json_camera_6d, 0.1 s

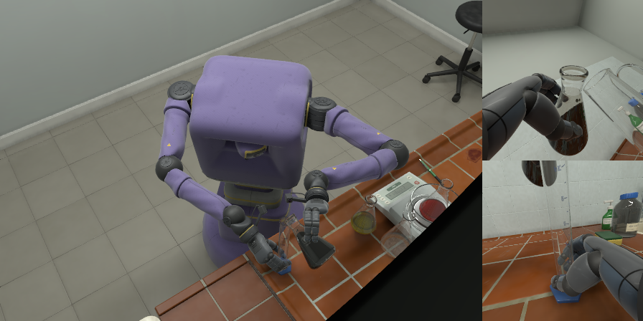R 132 301 1395, 79 47 40, 6 59 -80, 20, tips 17 22 105, 26 58 106, 7 58 106. L 180 200 1185, -6 95 -31, 10 31 94, 47, tips 21 -4 106, 26 -66 107, 7 -66 107. Camera 1291, -3 -66 -75
{"right": {"position": [0.132, 0.301, 1.395], "rotation": [0.615, -0.657, -0.436, 0.063, 0.592, -0.804], "gripper": 0.020, "thumb": [0.017, 0.022, 0.105], "index": [0.026, 0.058, 0.106], "middle": [0.007, 0.058, 0.106]}, "left": {"position": [0.180, 0.200, 1.185], "rotation": [-0.993, -0.031, 0.110, 0.095, 0.313, 0.945], "gripper": 0.047, "thumb": [0.021, -0.004, 0.106], "index": [0.026, -0.066, 0.107], "middle": [0.007, -0.066, 0.107]}}

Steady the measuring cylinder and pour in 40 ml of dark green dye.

{"right": {"position": [0.132, 0.302, 1.396], "rotation": [0.615, -0.655, -0.438, 0.062, 0.594, -0.802], "gripper": 0.005, "thumb": [0.015, 0.031, 0.103], "index": [0.026, 0.052, 0.104], "middle": [0.007, 0.055, 0.105]}, "left": {"position": [0.179, 0.199, 1.185], "rotation": [-0.993, -0.030, 0.111, 0.096, 0.315, 0.944], "gripper": 0.032, "thumb": [0.021, -0.053, 0.091], "index": [0.026, -0.034, 0.094], "middle": [0.007, -0.047, 0.102]}}
